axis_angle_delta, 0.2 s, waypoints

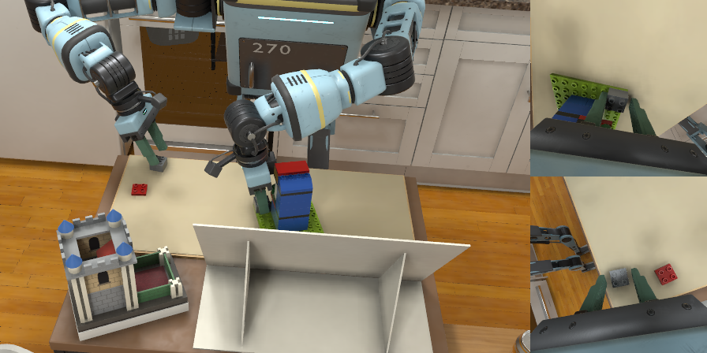R 402 -287 52, 7 40 -91, 99 -16 0, 44. L 512 -45 34, -4 20 -98, -97 -25 -1, 39. Base. Camera 1503 -28 956, -76 -1 -65, -6 100 5

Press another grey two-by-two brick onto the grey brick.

right position: 0.1 0.1 -1.6; rotation: -0.63 0.71 -0.30 0.1
left position: 0.1 0.0 -0.2; rotation: 0.08 1.00 0.06 0.4; gripper: 4.5
base: 0.0 0.0 0.0
